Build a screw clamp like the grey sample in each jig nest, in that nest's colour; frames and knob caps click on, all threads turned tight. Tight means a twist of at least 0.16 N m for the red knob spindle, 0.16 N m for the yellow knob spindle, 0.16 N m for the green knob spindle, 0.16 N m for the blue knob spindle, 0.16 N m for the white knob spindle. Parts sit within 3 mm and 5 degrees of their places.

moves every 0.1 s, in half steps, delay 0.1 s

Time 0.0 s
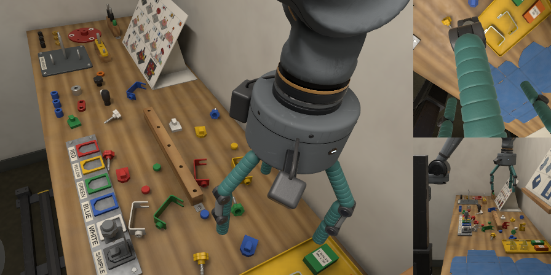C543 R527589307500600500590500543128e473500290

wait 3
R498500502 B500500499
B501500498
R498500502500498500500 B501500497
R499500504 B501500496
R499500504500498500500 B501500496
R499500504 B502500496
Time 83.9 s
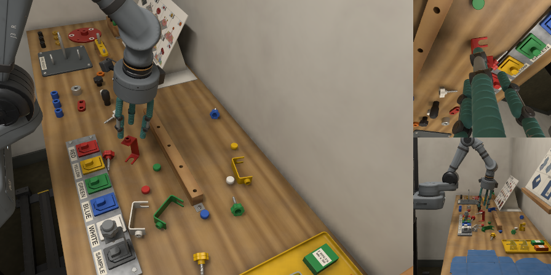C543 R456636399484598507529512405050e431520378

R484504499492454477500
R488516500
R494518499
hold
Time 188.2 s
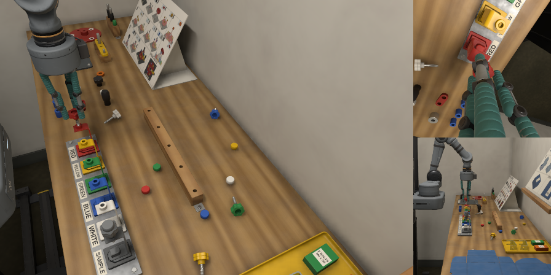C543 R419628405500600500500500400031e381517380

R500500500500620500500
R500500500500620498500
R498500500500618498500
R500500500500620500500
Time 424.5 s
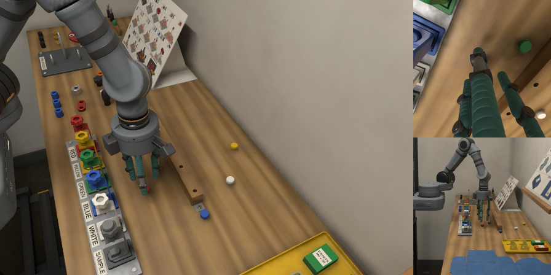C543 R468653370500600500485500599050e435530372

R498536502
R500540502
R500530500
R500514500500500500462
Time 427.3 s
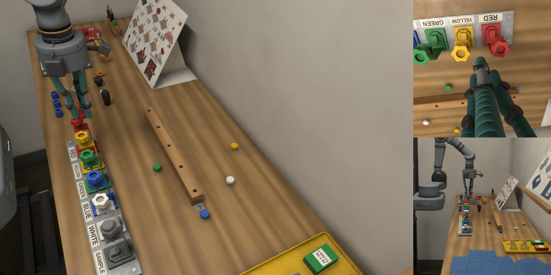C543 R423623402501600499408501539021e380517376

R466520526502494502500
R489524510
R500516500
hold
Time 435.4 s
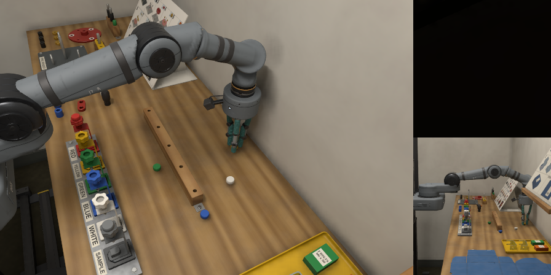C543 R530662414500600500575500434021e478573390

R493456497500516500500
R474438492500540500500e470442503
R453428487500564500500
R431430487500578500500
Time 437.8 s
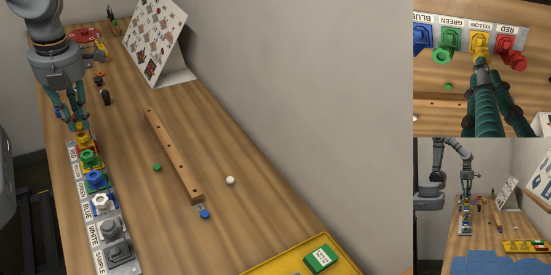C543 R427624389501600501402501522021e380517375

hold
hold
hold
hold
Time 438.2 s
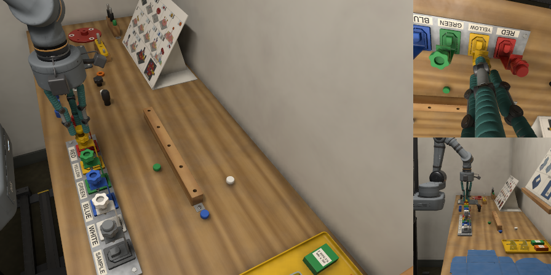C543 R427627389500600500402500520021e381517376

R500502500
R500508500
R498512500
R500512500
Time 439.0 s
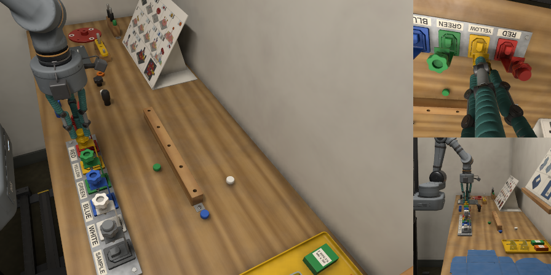C543 R427630389500600500402500520021e384518376

R500500500
hold
hold
hold
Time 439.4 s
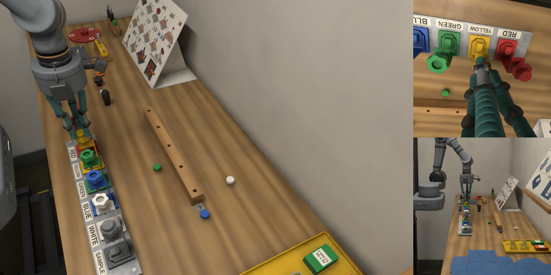C543 R427630389500600500402500520021e384518376

hold
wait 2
R500504500
R500510500
R500514500
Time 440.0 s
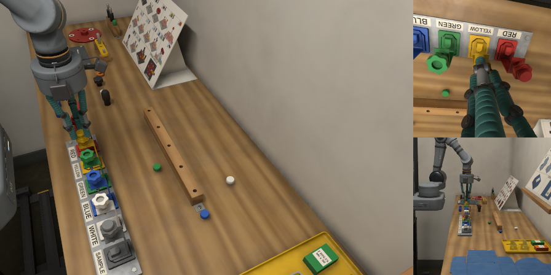C543 R427630389500600500402500520021e384518376

R500518500
R500522500
hold
hold
R500510500
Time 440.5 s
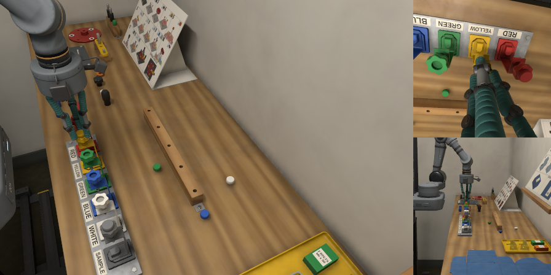C543 R427631389501600501402501520021e384517376

R500502500500500500512
R500500500
hold
hold
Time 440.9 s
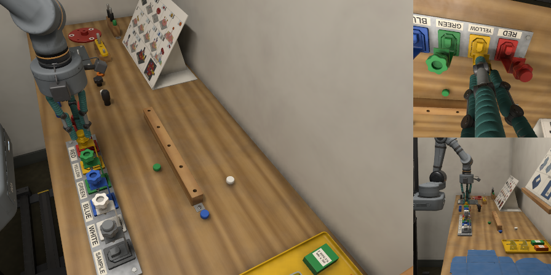C543 R427631389501600501402501520025e384518376

hold
hold
R500496500
R502480500500504500500
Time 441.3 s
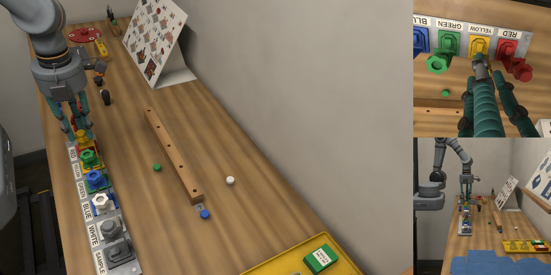C543 R427630389501600501402501520033e383517376

R510466500500510500510
R543474501500530500500
R577494502500548502500
R600514502500554502500
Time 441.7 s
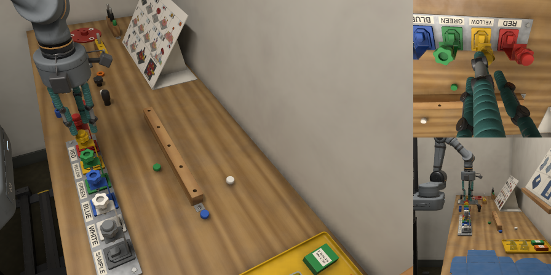C543 R435625390501600500408500540044e388518377

R606528503500552500500e602524520
R602538502500546500500e602532518
R597548501500542498500
R595560501500536498500
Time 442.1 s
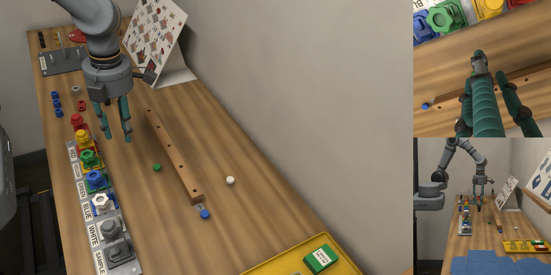C543 R455632390499600500426499567043e406522380

R587568502502528498500
R565572502502516498500
R541570502501506496500
R522554500
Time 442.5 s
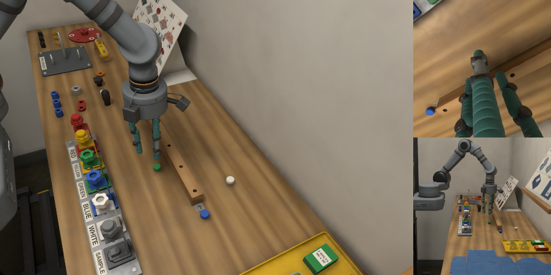C543 R471647390498600500438499579043e427532383

R510534500
R502516500500498498500
R498506500
hold
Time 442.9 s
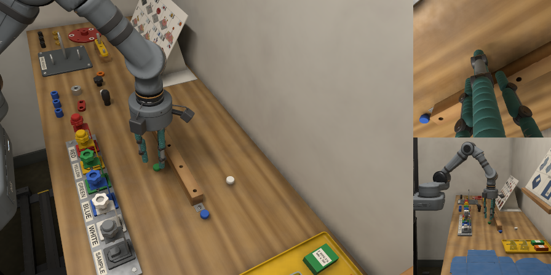C543 R473653390500600500438500579043e433536383

hold
R500510500
R500522500500500500490
R500536502
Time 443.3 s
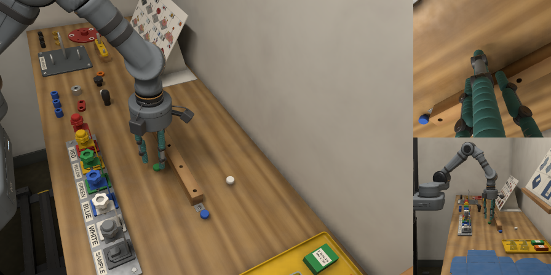C543 R473655390500600500438500579042e434538384

R500540502
R500530500
R500514500502500498467
R498504500
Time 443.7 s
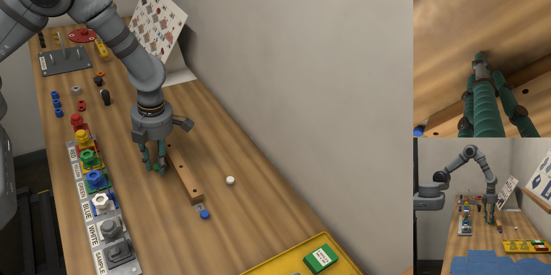C543 R473662390500600500438500579032e437541384

hold
hold
hold
hold
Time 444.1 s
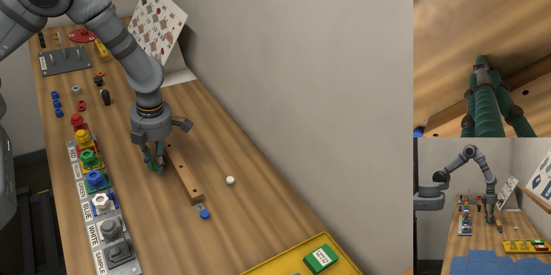C543 R473662390500600500438500579022e437541384

hold
hold
R500498500
R500480498500502500500
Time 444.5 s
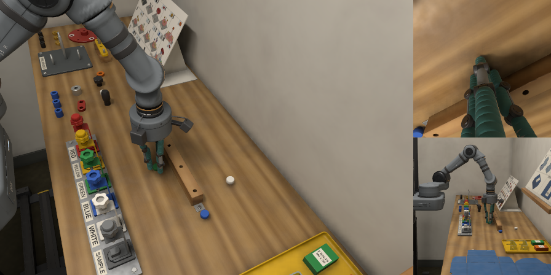C543 R473662390500600500438500579021e437541384

R495456497500504500500
R487428494500510500500
R474410488498518502500
R456404481498526502500
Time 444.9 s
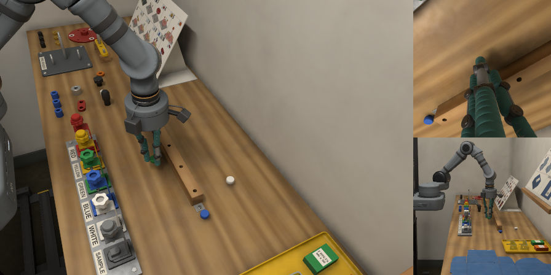C543 R470647389501600500444500583021e427532382

R439408473500532502500
R426418467500534502500
R417428463498536502500
R408440458499536504500
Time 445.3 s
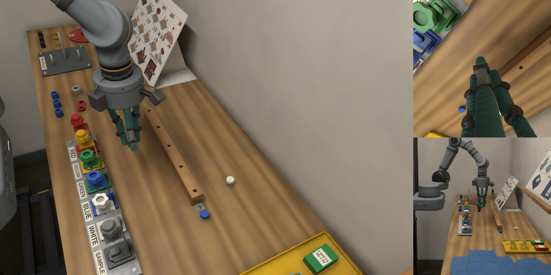C543 R458631383502600501463500593021e412523378

R404454457499534504500
R411478462498526502500
R426500467498516502500
R456516481
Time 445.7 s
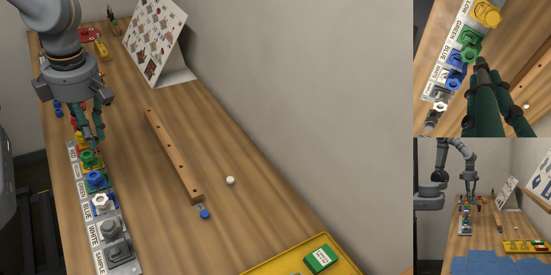C543 R437623374502600501485499599021e386517374

R487524492
R500520498
hold
hold
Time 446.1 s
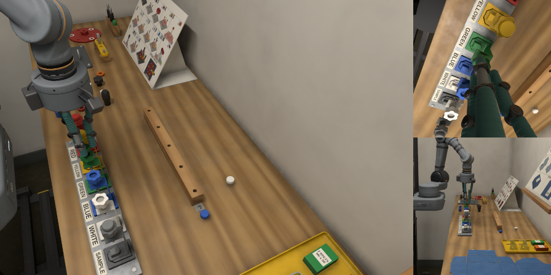C543 R435627373500600500486500599021e387517374

hold
hold
R500504500
R498510500
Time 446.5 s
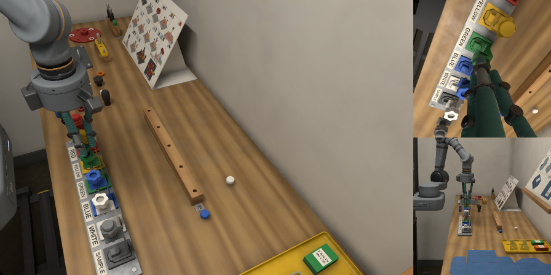C543 R435627373500600500486500599021e387517374

R498512500
R500512500
R500510500
R502510500
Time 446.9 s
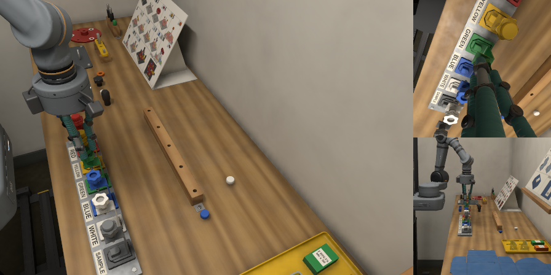C543 R435629373500600500486500599021e389518374

R500510500
R500500500
hold
hold
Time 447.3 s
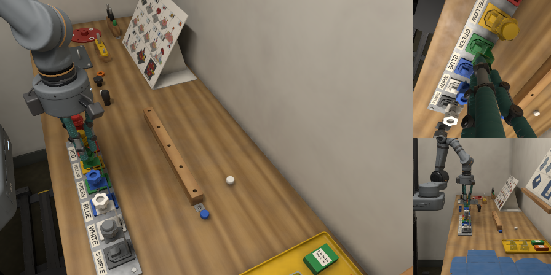C543 R435630373501600500486500599021e389518374

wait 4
R500504500
R500508500
R500512500
R500516500
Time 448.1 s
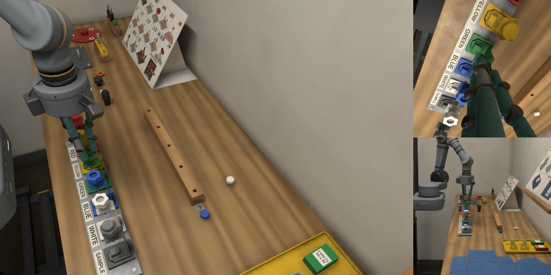C543 R435630373501600500486500599021e390518374

R500520500
hold
hold
R500510500
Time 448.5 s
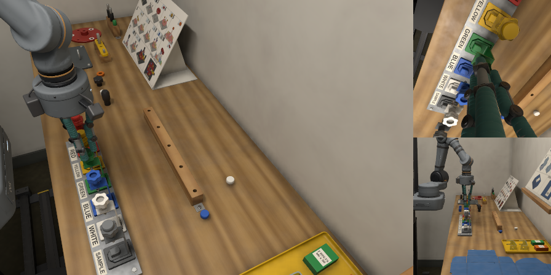C543 R435630373501600501486500599021e390518374

R500502500500500500512
R498500500
hold
hold
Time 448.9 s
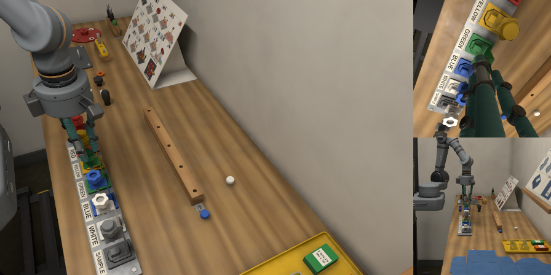C543 R435631373501600501486499599031e389518374

R502496500
R506480499
R514464496500500500517
R544470487
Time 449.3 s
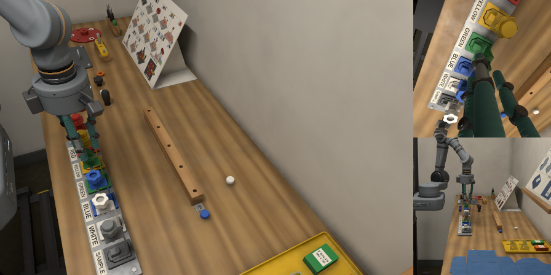C543 R436628373501600501486500599034e388518374

R579488477
R603506473
R609514470
R607518471500500500500e605528485
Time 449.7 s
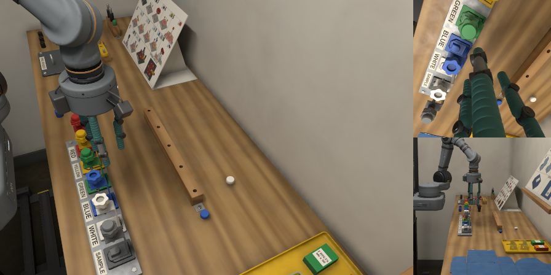C543 R453626368500600500486500599050e400519373

R607522471e601532484
R607526471500500498500e598536482
R607530471
R605536471
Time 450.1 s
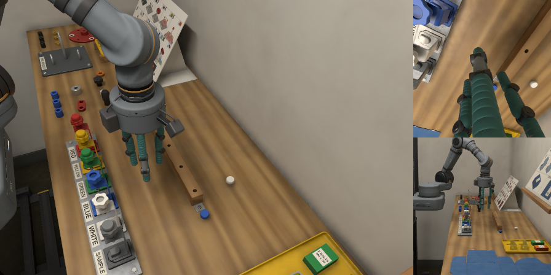C543 R478631361499600500486500599050e429528368

R603540471
R599548472
R593556475
R576562480
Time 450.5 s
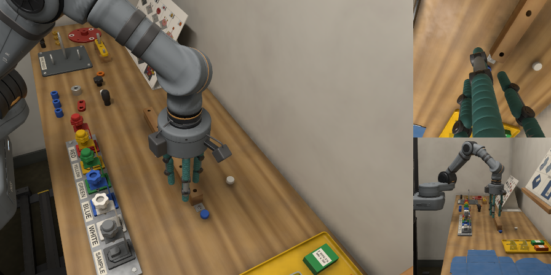C543 R497640355499600500486500599050e445535365

R554562485
R531550493
R514534498
R502518502500500498500
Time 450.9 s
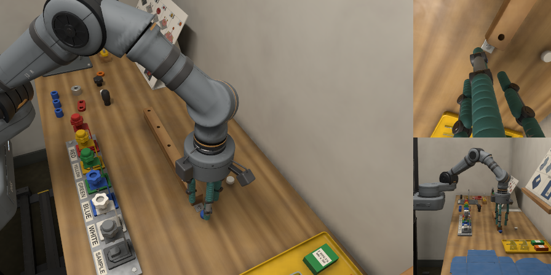C543 R507653353499600500486500599050e459547361

hold
hold
hold
R500510500
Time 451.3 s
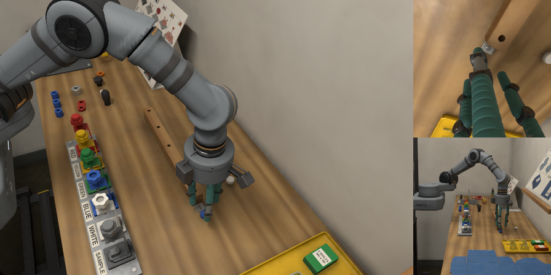C543 R507653353500600500486500599050e459547361

R500524500500500500483
R500536500
R502538500
R500528500
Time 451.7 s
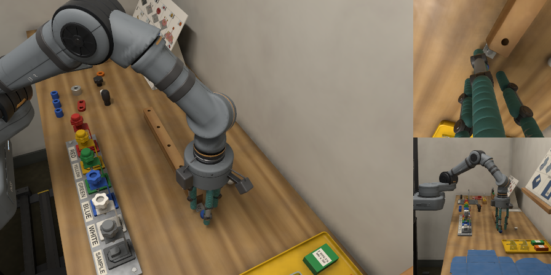C543 R507659353500600500486500599042e460549361

R500514500500500498462
hold
R500502500
hold
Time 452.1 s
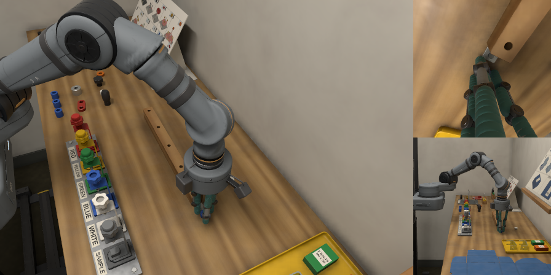C543 R507662353500600500486500599022e461552361

hold
hold
hold
hold
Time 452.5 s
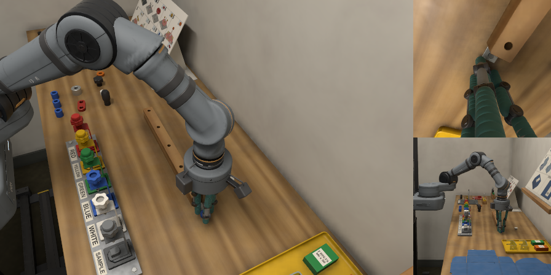C543 R507662353500600500486500599021e461552361

R500498500
R500480500
R496458499
R480434501
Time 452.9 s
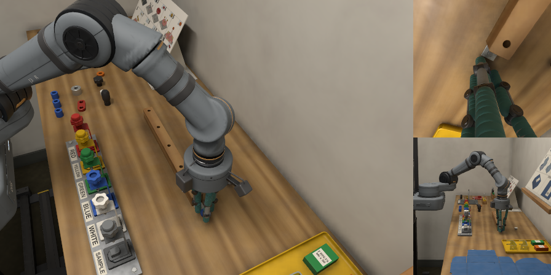C543 R507659353501600500486500599021e460550361

R464420502
R444418505
R428422506
R416432505
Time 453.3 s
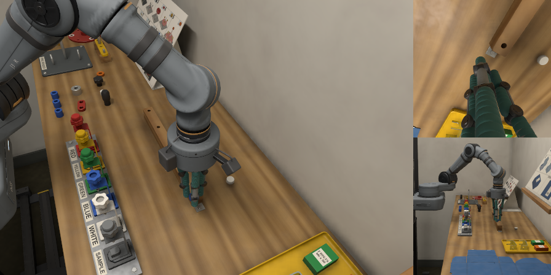C543 R498642353502600500486500599021e450539362

R410440506
R406448507e417448515
R402456508
R398462506
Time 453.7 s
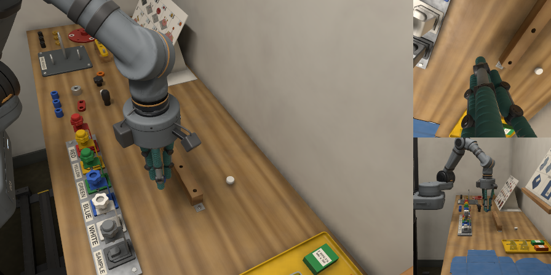C543 R479629355502600500486500599021e430527365

R394468507
R394474507
R394482507
R406496507
